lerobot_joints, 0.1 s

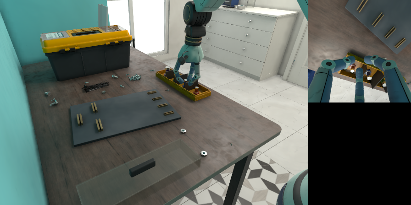R joints 43 26 96 13 47 -14, 380 -351 97, 6 -2 -100, 80 -59 6, 25, tips 0 -20 146, 18 10 147, -18 10 146. Torso joints 161. Base. Camera 210 374 453, 34 -78 -53, -92 -39 -1
{"j1.pos": 42.7, "j2.pos": 26.2, "j3.pos": 96.1, "j4.pos": 12.9, "j5.pos": 46.8, "j6.pos": -14.1, "grip.pos": 17, "thumb_x.pos": 0.0, "thumb_y.pos": -20.1, "thumb_z.pos": 146.1, "index_x.pos": 17.6, "index_y.pos": 10.1, "index_z.pos": 146.7, "middle_x.pos": -17.9, "middle_y.pos": 10.0, "middle_z.pos": 146.5, "t1.pos": 161.0, "forward.pos": 0.0, "left.pos": 0.0, "turn_left.pos": 0.0}

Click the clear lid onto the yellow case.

{"j1.pos": 38.1, "j2.pos": 22.0, "j3.pos": 102.6, "j4.pos": 11.7, "j5.pos": 44.5, "j6.pos": -9.2, "grip.pos": 17, "thumb_x.pos": 0.0, "thumb_y.pos": -20.0, "thumb_z.pos": 146.2, "index_x.pos": 17.9, "index_y.pos": 10.1, "index_z.pos": 146.7, "middle_x.pos": -17.7, "middle_y.pos": 10.6, "middle_z.pos": 146.5, "t1.pos": 161.0, "forward.pos": 0.0, "left.pos": 0.0, "turn_left.pos": 0.0}
